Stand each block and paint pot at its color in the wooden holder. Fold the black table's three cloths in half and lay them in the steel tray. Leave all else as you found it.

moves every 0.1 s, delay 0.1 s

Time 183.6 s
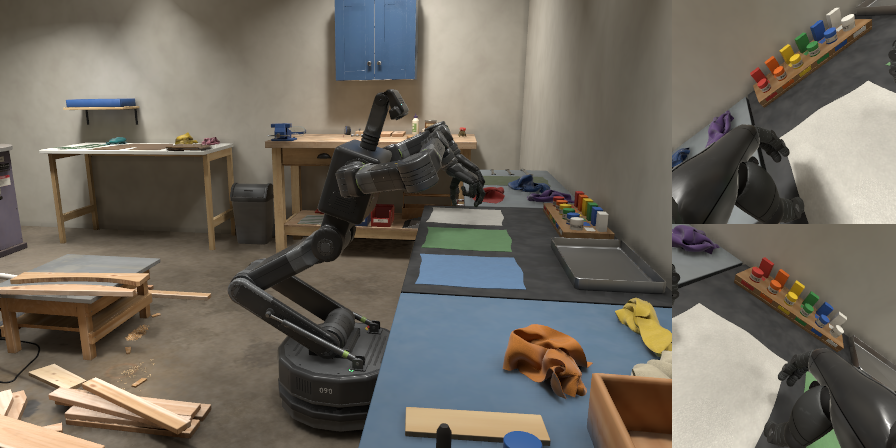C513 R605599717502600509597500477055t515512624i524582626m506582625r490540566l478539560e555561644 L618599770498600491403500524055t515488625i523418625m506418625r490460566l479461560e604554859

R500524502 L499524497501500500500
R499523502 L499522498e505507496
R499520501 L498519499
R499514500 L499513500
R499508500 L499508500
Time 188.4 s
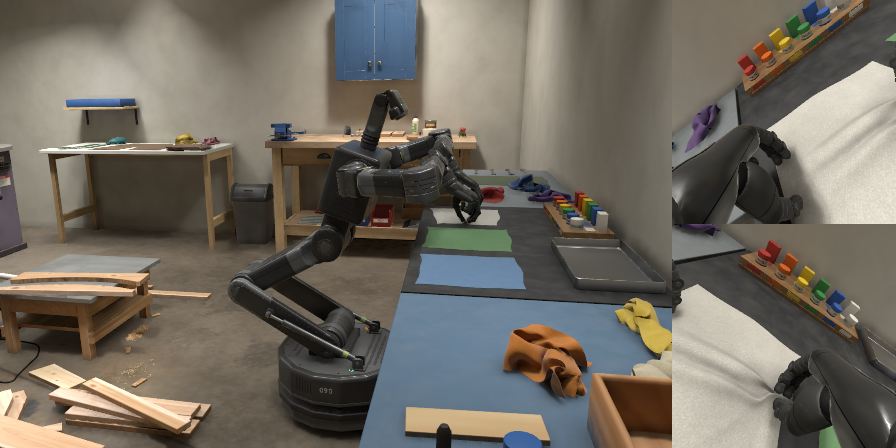C513 R606613717503600508597499476005t516540622i523559624m506560623r490542557l478541551e557570643 L618613768498600492403500524048t515486624i524423625m506424624r490460566l478461559e607560857

Rt499497501r500500502l500499502 L500497501t501503500m500488502
Rt500497501r500499503l501499503 L497496501t501505500i500497500m501485502
Ri501500500r500499504l501499503 L493497500t500500499
Rt500496501m500501501l501499503 L491499499t500499500i500497500m500493500
Rr500499503 L493500499i500498500m500502499
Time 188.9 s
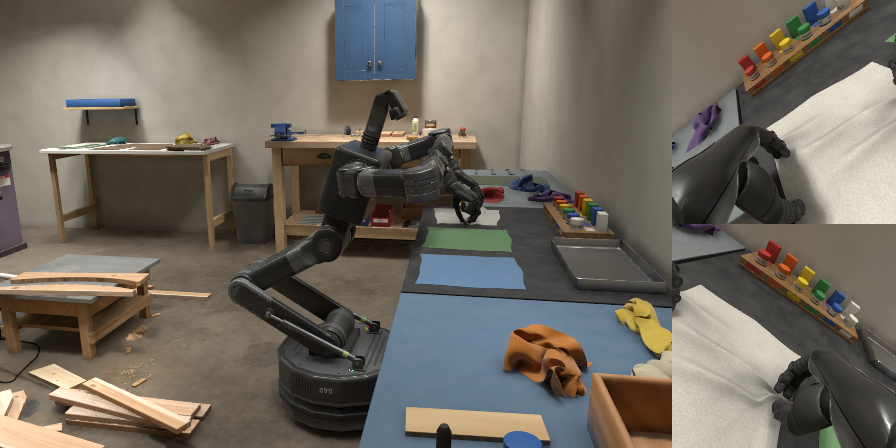C513 R606613717503600508597499476008t516537623i523560625m506560624r490541560l479540555e557570644 L617612769498600492403500524061t515491625i524420625m507410627r490460566l478461559e607560857

Rl500500502 L497500500m499508499
Lm500509499
Rr500500501
Rr500500501
hold
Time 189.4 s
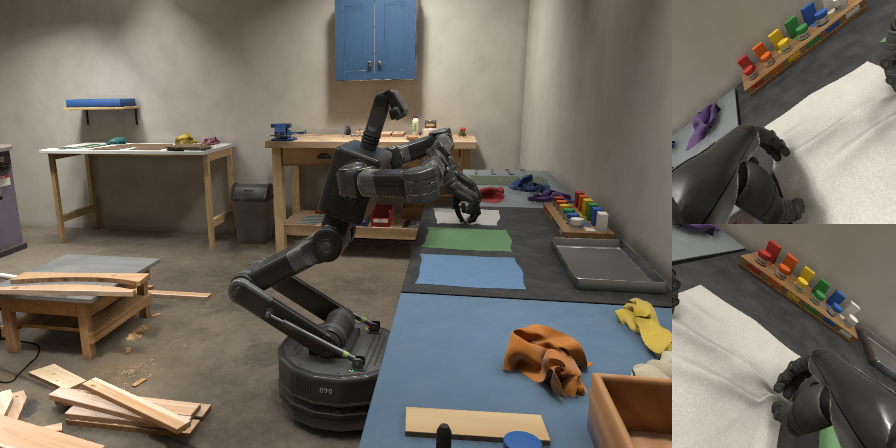C513 R606613717503600508597499476009t516536623i524560625m506560624r490540563l479540557e557570644 L616613768498600492403500524057t515489625i524418625m507417626r490460566l478461559e607559856

Rl500500501
hold
Rr500500501 L499500500
L499501500
L499503500
L499504500
Ri500501501 L499504500
Rt499497501 Lm499500500
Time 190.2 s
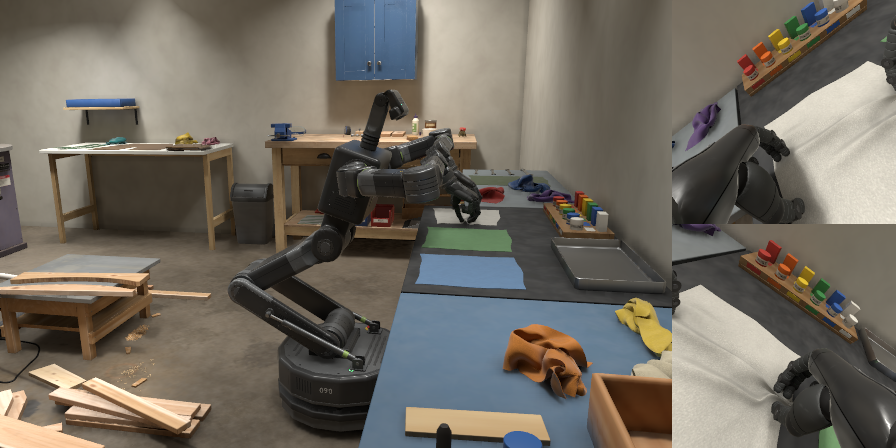C513 R606613717503600508597499476010t516536623i524561625m506560624r490540565l478540558e557570644 L616613768499600492403501524057t515489625i524418625m507418625r490460566l478461559e607560856

hold
Rm500501501
hold
Lt500499500m500500501
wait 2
Lt500497500i500502500m500502501
Lt501486499i499507500m500506500r500500499l501500499
Ri500499500 Lt502473496i499513499m500512498r500500497l501500497
Lt503466492i499516497m500517496
L498502501t501479495m500516497r500500497l501500497
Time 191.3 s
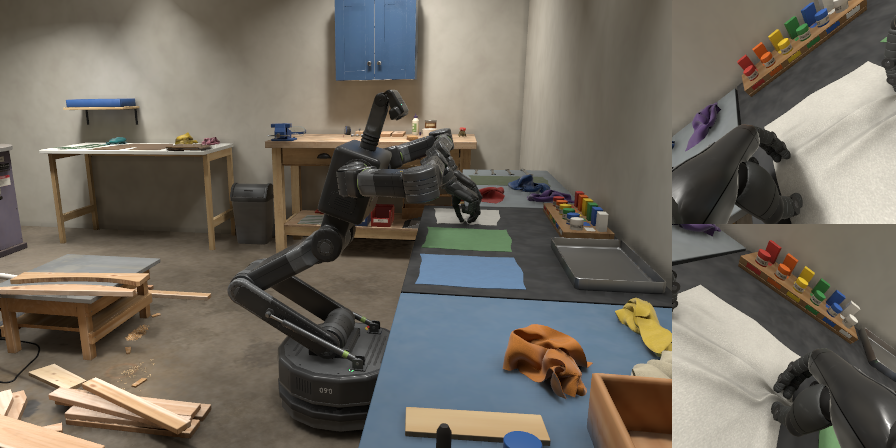C513 R606613717503600508597499476010t516536624i524560626m506560624r490540565l478540558e557570644 L616613768499600492403501524032t516472623i523428625m506423624r490460564l479461557e608560856

Rt499498501m500501501 L498501501t499496499i500507499m500509499r500500497
L498501500t499506503i500502501m500503501l500500498
L499502500t499508504i500500502m500501502r500500497l500500498
Rt500499500m500500501 Lt499507503l500500498
Ri500499500 L498503500m500501502r500499498l500499498
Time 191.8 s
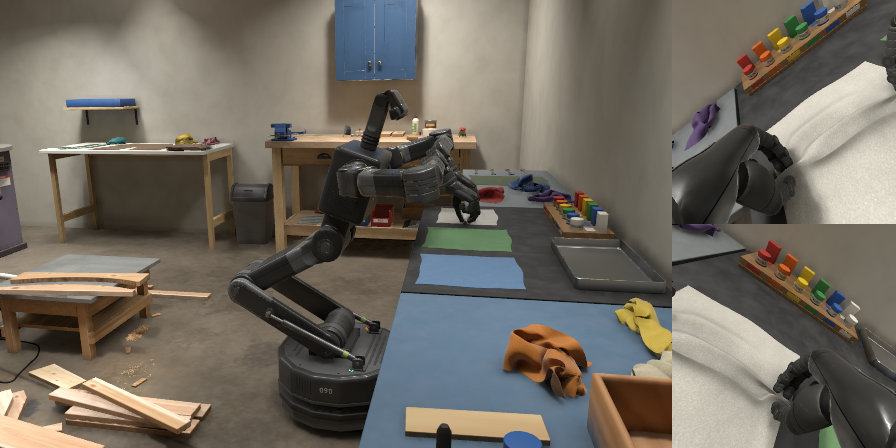C513 R606613717503600508597499476009t515536624i524560626m506560624r490540565l478540558e557570644 L616614768498600492403500524013t516464622i523437624m506434623r490460560l479460554e608560856

Lt499504501l500499499
Lt499508502i501496501m500498502r500500501l500500501
Lt499513502i501490501m500492502r500500504l500501504
Lt499517502i501487501m500489502l500501506
L498503501t499517502i500488501m500488502r500500502
Lt500518501i500490500m500488502r500500502l501501502
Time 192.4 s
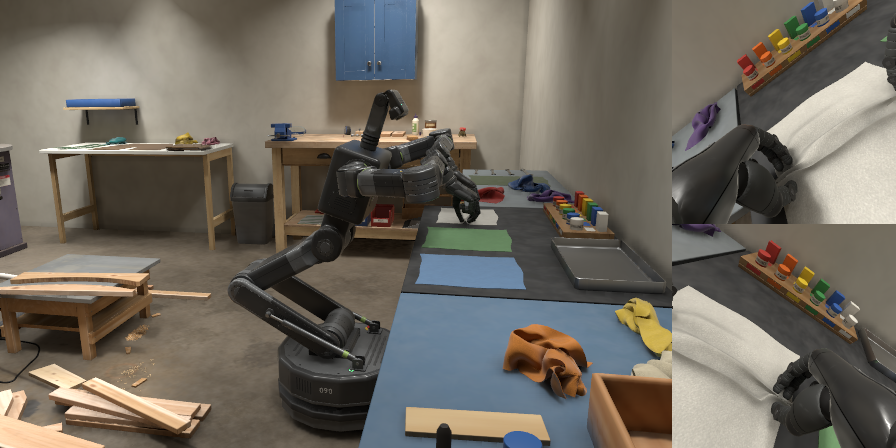C513 R606613717503600508597499476009t516535624i524559626m506560625r490540565l478540558e557570644 L616613768499600492403501524023t515470623i523431625m506432624r490460562l478461557e608560856

L499503501t500517501i500492500m500489502r500500502l501500501
Lt500516501m500490502r500500502
Lt500514501m500490502r500500502
Lm500491502r500500502
L499502501t500503501i500503500m500498502
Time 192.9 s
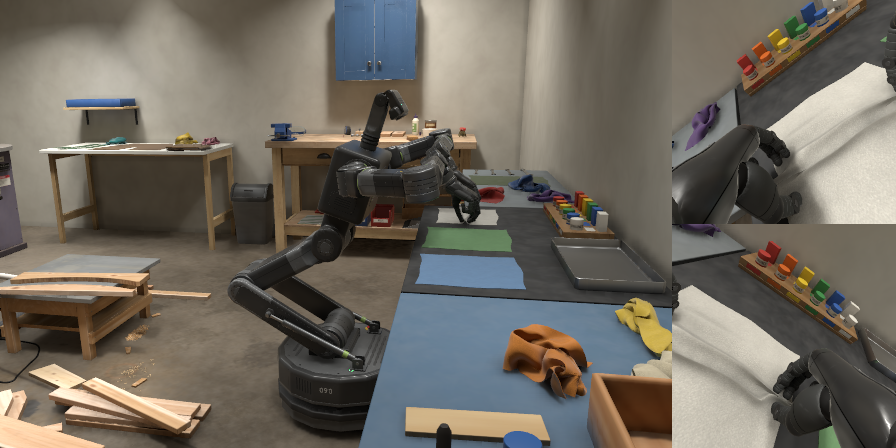C513 R606613717503600508597499476009t516535624i524559626m506560625r490540565l478540558e557570644 L616613768498600492403500524046t515483624i523420625m506424624r490460565l479461559e608560856

Lt500499500i500505500m500501501
Lt500497500i500505500
Lt500491499m500503500
Lt501477495i499509498m500510497r500500497l500500498
L499503500t503465489i499515496m499517495
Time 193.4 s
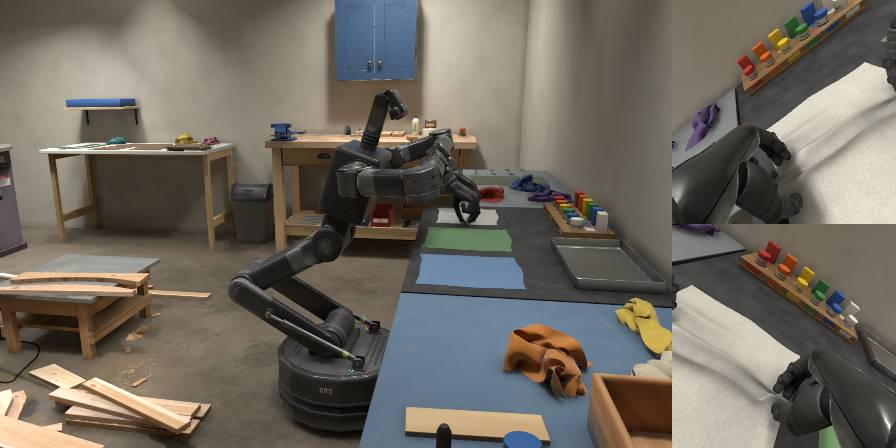C513 R606613717503600508597499476009t516535624i524559626m506560625r490540565l478540558e557570644 L616613768498600492403500524043t516482624i523425625m506425625r490460566l479461559e607560856

Li499514497m499517496r500500497l501500497
L498501500t501490497i500507499m500509499r500500497
L498501500t499504504i500502501m500502502l501500498
Lt498507505m500500502r499500497l500500498
L499503500t498508504i500501501l500500498
